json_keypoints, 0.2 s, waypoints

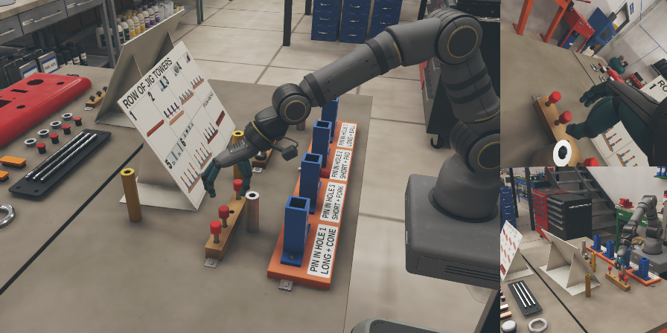R 550 242 999, 9 9 -99, 91 41 12, 47, tips 13 9 104, 18 69 105, 4 69 105. Base. Camera 307 920 1521, 23 -81 -54, -96 -27 0
{"arm": {"points": [539.5, 231.4, 1117.5, 520.0, 228.6, 994.5, 580.7, 256.0, 1002.5], "thumb": [12.9, 9.2, 104.2], "index": [17.9, 68.6, 105.3], "middle": [3.6, 69.2, 105.1]}, "base": [0.0, 0.0, 0.000]}

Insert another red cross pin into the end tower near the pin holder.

{"arm": {"points": [559.1, 249.0, 1097.8, 530.3, 232.1, 977.7, 588.4, 265.7, 977.8], "thumb": [13.0, 9.2, 104.2], "index": [17.9, 69.3, 105.3]}, "base": [-0.2, 0.4, 0.000]}
